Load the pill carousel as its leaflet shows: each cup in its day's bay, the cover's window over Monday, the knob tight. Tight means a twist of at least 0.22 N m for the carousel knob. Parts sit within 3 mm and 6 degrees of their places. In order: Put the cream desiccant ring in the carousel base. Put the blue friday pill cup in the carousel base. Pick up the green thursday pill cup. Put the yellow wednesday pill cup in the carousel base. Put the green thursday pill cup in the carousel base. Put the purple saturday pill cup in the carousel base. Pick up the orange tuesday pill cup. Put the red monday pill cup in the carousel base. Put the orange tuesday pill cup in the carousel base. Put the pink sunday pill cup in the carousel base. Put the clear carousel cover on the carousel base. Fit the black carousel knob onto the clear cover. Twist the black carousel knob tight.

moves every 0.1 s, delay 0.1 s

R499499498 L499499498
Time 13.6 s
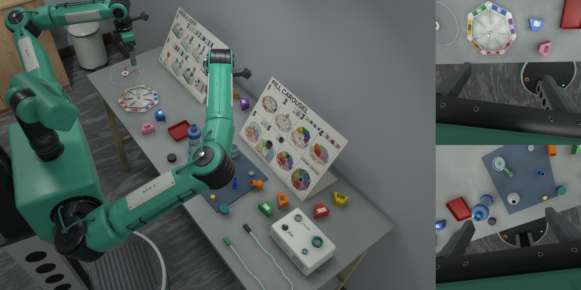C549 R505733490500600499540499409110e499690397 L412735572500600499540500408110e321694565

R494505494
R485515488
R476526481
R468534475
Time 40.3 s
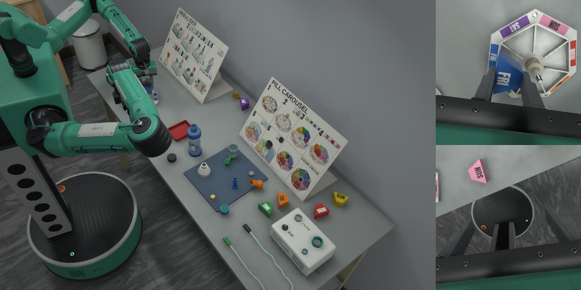C549 R418764515500600500539500408110e455699431 L420792592501600500401501484037e360720661

L499518501501501501500e505505498
L499523501
L499518500
R499499500 L498512500
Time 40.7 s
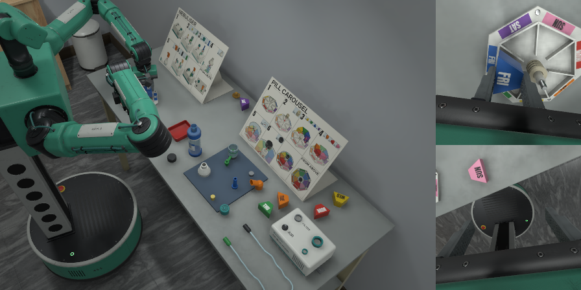C549 R418764515500600500539500408110e455699431 L420799592499600500401500484037e361723661

L498508499
L499506499
L499504500
L499502500
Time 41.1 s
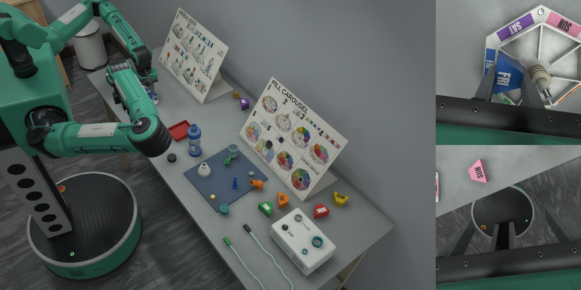C549 R418764515500600500539500408110e455699431 L420803592500600500401500484037e362724661

hold
hold
L500500500500500500510
L500500500500500500505
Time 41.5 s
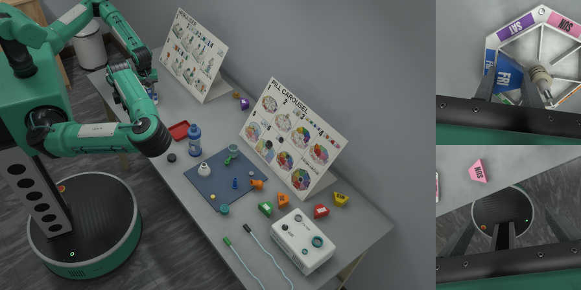C549 R418764515500600500539500408110e455699431 L420803592499600500401500484046e362725661

L499500499
hold
hold
hold
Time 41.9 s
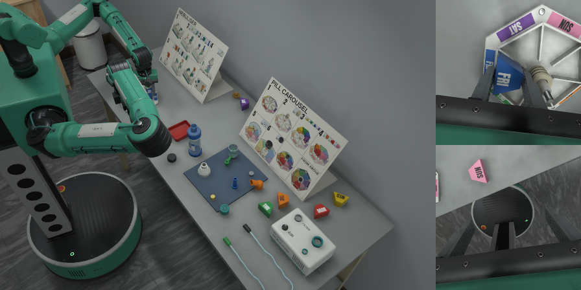C549 R418764515500600500539500408110e455699431 L420804592500600500401500484042e362725661

L500487500
L500474500
L501460497
L504453492500500500513e503476495
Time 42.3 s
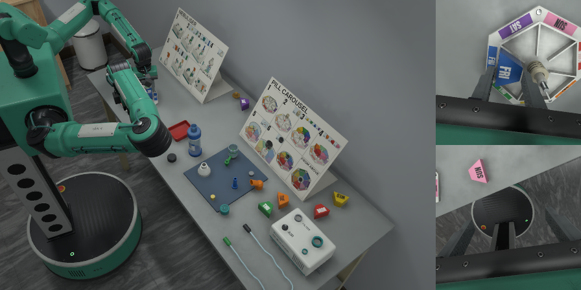C549 R418764515500600500539500408110e455699431 L420794592500600500401500484042e361721661

L513453480500499500500e517474486
L522458468e530476477
L527463461500498500500
L529464458500498500500
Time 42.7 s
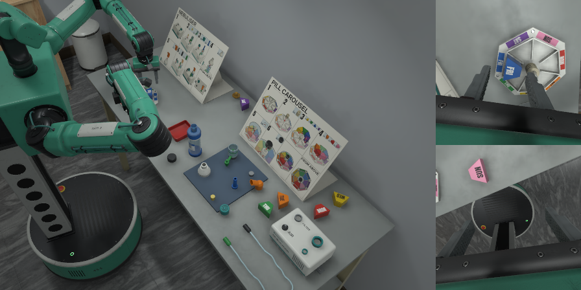C549 R418764515500600500539500408110e455699431 L430774579500600500402500482055e371710653

L529464458500498500500
L527466459e534483463
L523472466500499500500e526484468
L517478474e518487475
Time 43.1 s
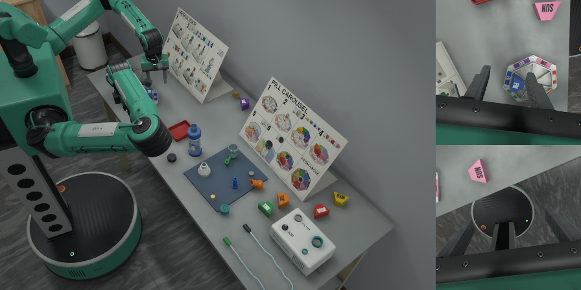C549 R418764515500600500539500408110e455698431 L441761563499600501402499480055e385703638

L509488486e510495486
L503495495499499499500
L499499500
hold
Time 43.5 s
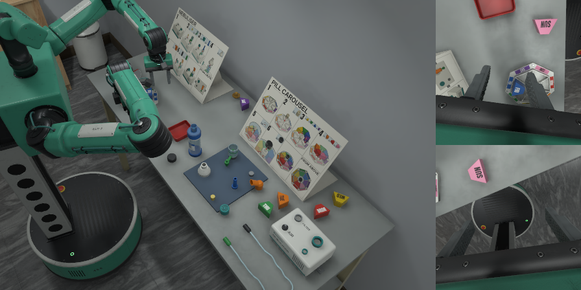C549 R418764515500600500539500408110e455699431 L443760561500600500402500479055e387701635

hold
hold
B500499501
B500495502
B500488504
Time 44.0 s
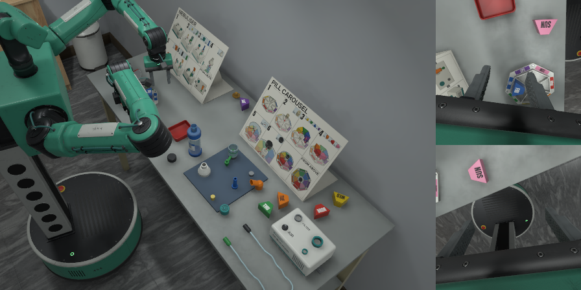C549 R418764515500600500539500408110e455699430 L443760561500600500402500479055e387701634

B500482506
B500476508
B500470510
B500463512
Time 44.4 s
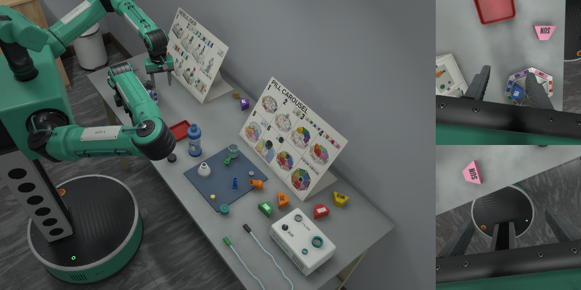C549 R421764509500600500541500409110e461699424 L445760555500600500403500477055e388701627

B501458514
B501453515
B501448517
B501444519
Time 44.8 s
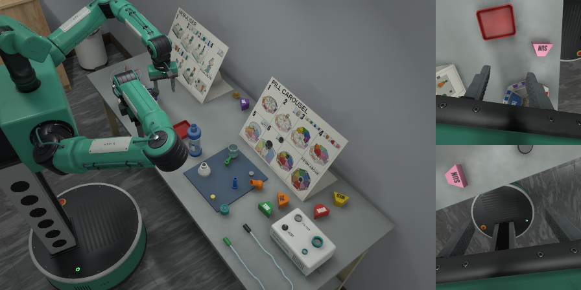C549 R428764497500600500545500410110e472699413 L451760544500600500404500473055e391701612

B501440520
B501436521
B501432522
B501430523
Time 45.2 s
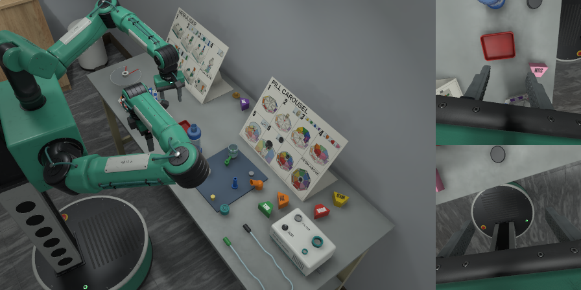C549 R441764477500600500551500414110e489699398 L460760526500600500406500467055e395701592

B502428524
L499499500 B502426524
B502424524
B501424525
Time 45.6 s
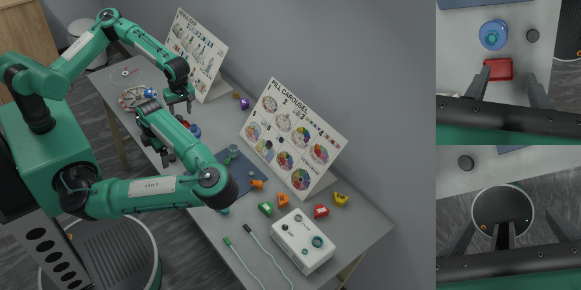C549 R454764460500600500556500417110e510699382 L470760510500600500408500461055e402701568

B501424525
B502425525
B502426525
B502427524
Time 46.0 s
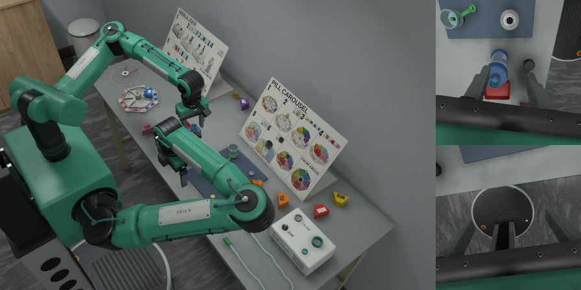C549 R471764440500600500562500421110e532699367 L483759491500600500411500454055e411701545

B501429523
B501431523
B501434522
B502438520
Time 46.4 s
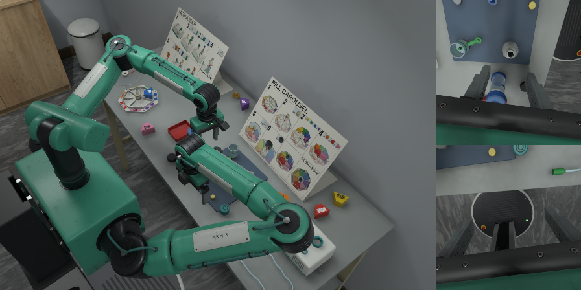C549 R488764423500600500567500426110e553699355 L497760475500600500414500448055e421701524

B501442519
B501446518
B501451516
B501457514
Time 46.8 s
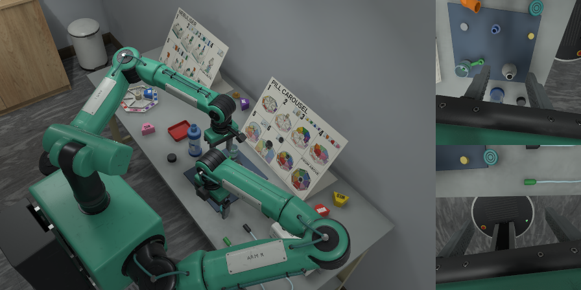C549 R503764411500600500571500430110e571699346 L509760463500600500417500444055e429701509

B500462513
B500467511
B500473509
B500480507
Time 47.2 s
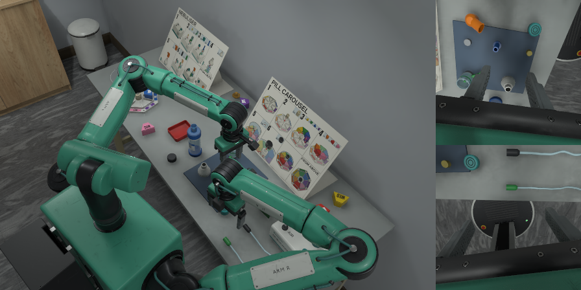C549 R512764403500600500574500432110e582699342 L516760455500600500419500441055e435701499

B500486505
B500492502
hold
hold
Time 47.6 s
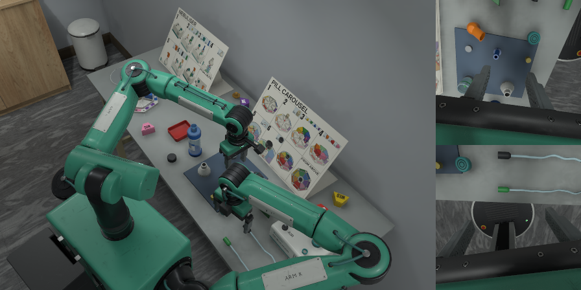C549 R516764401500600500574500433110e585699340 L519760453500600500420500440055e437701496

hold
L507509495
L517520488500499500500
L527532483
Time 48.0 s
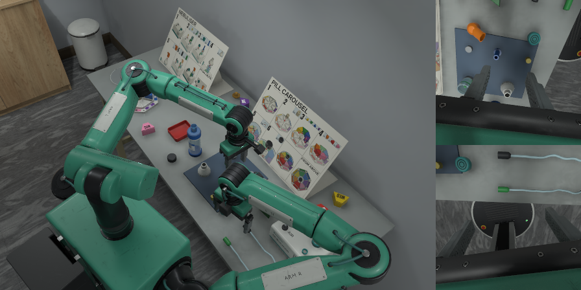C549 R515764401500600500574500433110e585699340 L522764451500600500420500440055e441703495

L533539480500498500500
L536542478e540522481
L536541477500498499500e539522478
L536540478e538524476
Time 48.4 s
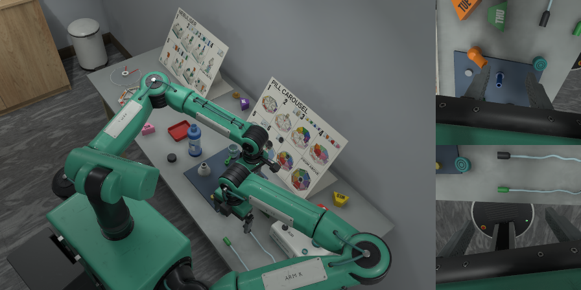C549 R515764401500600500574500433110e585699340 L535778444499600500421499438055e457712488

L535539478500498499500e537527474
L531532481e531525476
L523524485e522519481
L512513493
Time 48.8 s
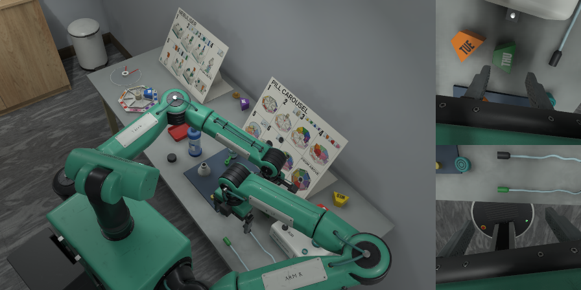C549 R516764401500600500574500433110e585699340 L550794436499600500423499436055e470722478

L503504498
hold
hold
hold
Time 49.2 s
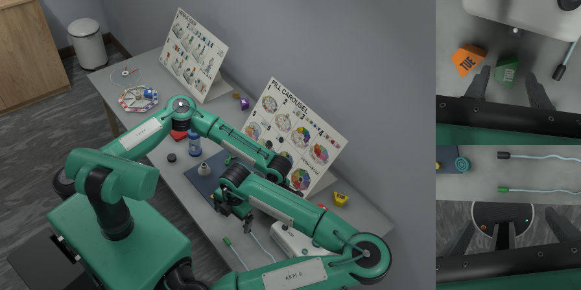C549 R515764401500600500574500433110e585698340 L552796434500600500423500436055e471722477

hold
L497497503
L496496507
L495497509
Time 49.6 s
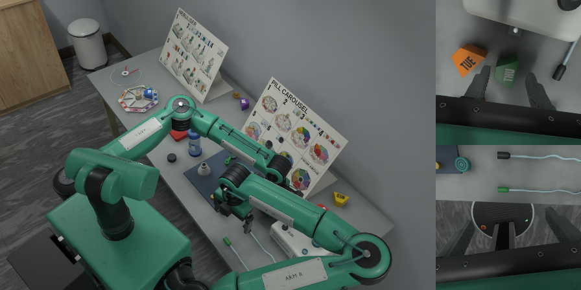C549 R515764401500600500574500433110e585699340 L551795436500600500423500436055e470722478

L495501507
L496506504
L497511502
L498514500
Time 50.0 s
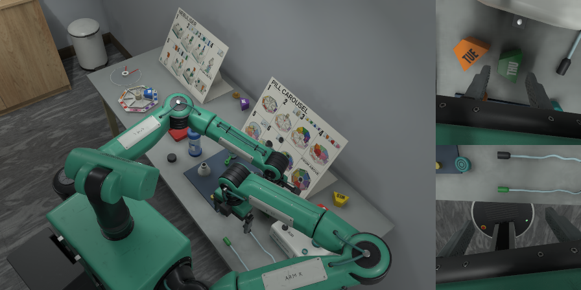C549 R515764401500600500574500433110e585699340 L550797438500600500423500436055e469723480

L499514500
L499514500
L499513500
L498510499500499500500e502504498
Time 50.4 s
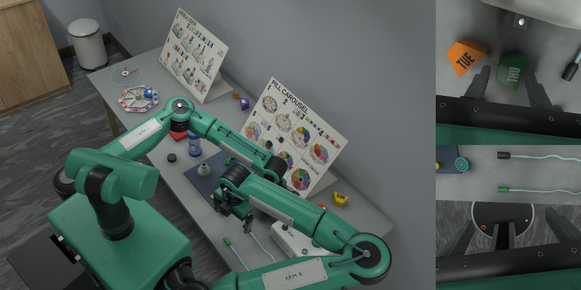C549 R515764401500600500574500433110e585699340 L550803438500600500423500436055e470727480

L498506500
hold
L499500500
L499499500500500500472
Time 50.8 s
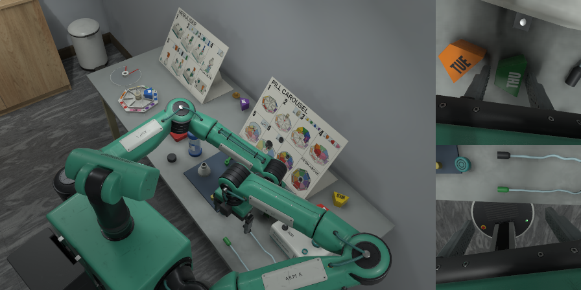C549 R515764401500600500574500433110e585699340 L550806438500600500423500436055e470727479

hold
hold
hold
hold
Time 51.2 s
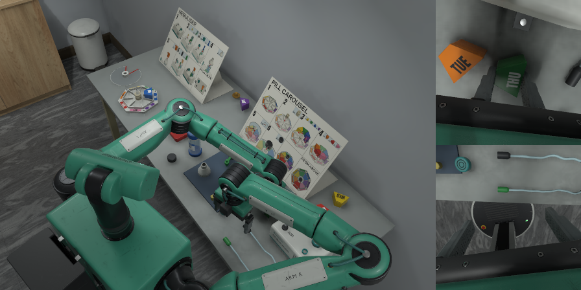C549 R515764401500600500574500433110e585699340 L550806438500600500423500436037e470727479

hold
R507503499500509500500 L499486500
R517507498500520500460 L497472500
R527510496500530500460 L485460501
R532513495500536500462e505509471 L470456502e478471517
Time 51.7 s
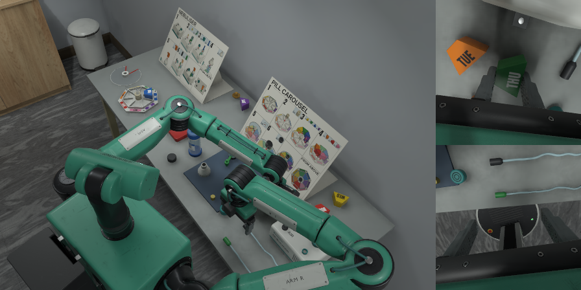C549 R522767400500600500555500416076e586702334 L548796438500600500423500436037e468722481

R535514495500539500500 L454460503e467470524
R535513495500540499500 L443468504e461477527
R535514496500540499500 L436479505e455483529
R536513497500540499500 L433485505e453486527
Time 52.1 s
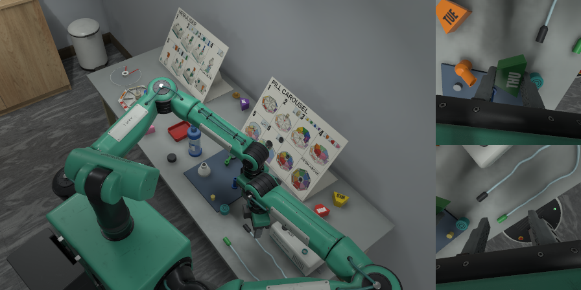C549 R540774398500600500493500400060e588706321 L523782439501600500423501436037e451711492

R537512498500540500500 L432491504e453491524
R537510500500540500500 L432492504e451493522
R538509503500540499500 L433488504e448491519
R538507506500539499500 L434481505e445489516
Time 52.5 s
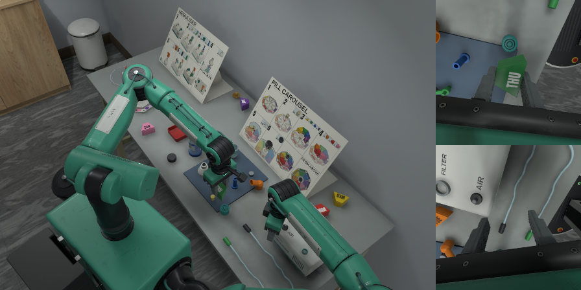C549 R554778398500600500444500417060e588710313 L499779441501600500423501436037e430707501

R537504509500539500500 L437474504e444487512
R537502511500540500500 L442468504e444486508
R537502512500540499500 L452470503e452488504
R536500514500540499500 L464476502
